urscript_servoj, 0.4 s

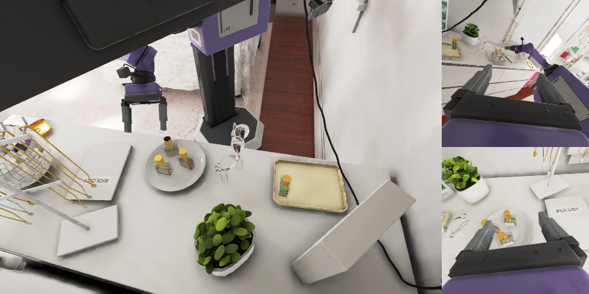R joints 109 121 78 137 24 75 32, 425 -531 157, 70 -42 -57, -51 -86 0, 94. L joints 145 95 45 141 154 46 -60, 347 107 291, 10 -99 -7, -93 -11 35, 94. Torso joints 663. Camera 918 -541 619, -53 27 -80, 53 85 -7
servoj([1.9078, 2.1133, 1.3664, 2.3881, 0.4154, 1.3103, 0.5661]) # right
rq_move(0) # right
servoj([2.5250, 1.6660, 0.7936, 2.4562, 2.6933, 0.7969, -1.0553]) # left
rq_move(0) # left
set_torso([0.663])

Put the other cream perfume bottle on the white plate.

servoj([1.9102, 2.0979, 1.4194, 2.3675, 0.3974, 1.4016, 0.5616]) # right
servoj([2.5251, 1.6663, 0.7941, 2.4565, 2.6922, 0.7968, -1.0539]) # left
